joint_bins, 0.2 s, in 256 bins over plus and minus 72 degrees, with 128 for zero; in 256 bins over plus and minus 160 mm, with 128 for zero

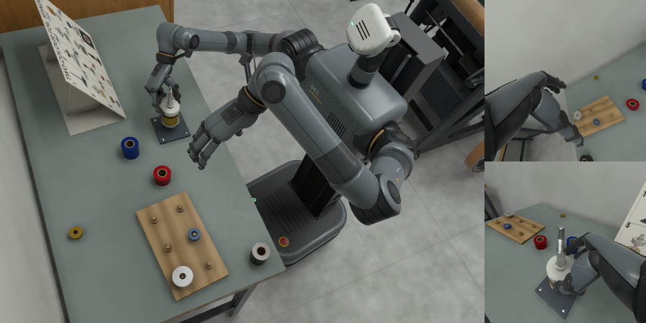R joints -7 47 26 124 82 -84 20, 461 -346 902, -11 52 -85, 99 13 -5, 34, tips 16 11 124, 27 80 125, 6 45 64, -14 43 57. L joints 110 49 -54 79 -101 103 -129, 534 13 1235, 0 0 -100, -100 0 0, 96, tips 17 13 122, 29 -106 123, 6 -107 125, -18 -107 121. Torso joints 554. Base. Camera 870 414 2058, -38 -35 -86, -82 55 14

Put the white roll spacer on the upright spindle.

127 127 127 127 127 130 126 53 127 119 129 129 136 129 128 128 128 128 128 128 128 128 128 128 128 128 128 255 128 128 128 128 128 128 128 128 128 128 128 128 128 128 128 128
